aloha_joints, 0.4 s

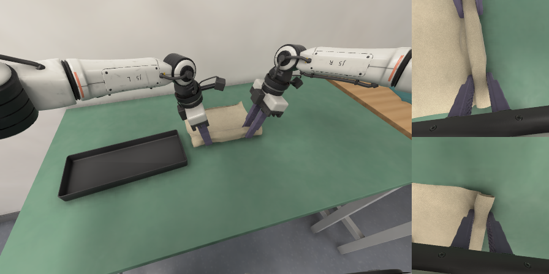R joints 97 38 -110 73 -66 70 -67, 554 -203 16, -2 26 -97, -99 -11 -1, 26. L joints 94 5 -105 66 -74 65 -27, 538 -57 16, 3 -26 -97, -99 -11 -1, 26. Torso joints 284. Base. Camera 148 -9 452, 67 -8 -74, -11 -99 0
[1.636, 0.094, -1.834, 1.145, -1.285, 1.126, -0.477, 0.20, 1.687, 0.658, -1.914, 1.281, -1.153, 1.220, -1.165, 0.20, 0.284, 0.000, 0.000, 0.000]

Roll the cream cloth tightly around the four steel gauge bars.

[1.681, 0.105, -1.815, 1.171, -1.262, 1.167, -0.461, 0.00, 1.753, 0.673, -1.934, 1.318, -1.126, 1.246, -1.144, 0.12, 0.285, 0.000, 0.000, 0.000]
